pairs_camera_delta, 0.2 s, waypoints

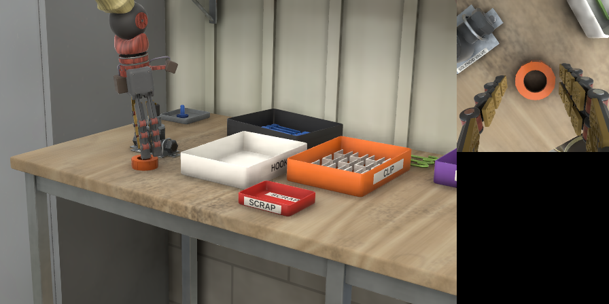R -184 -17 1694, 10 94 32, 37 26 -89, 70. Camera 505, 1 -96 -28

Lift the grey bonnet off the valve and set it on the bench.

position x=-1 y=-34 z=-3 rotation rx=+3.0 ry=+1.5 rz=-8.6
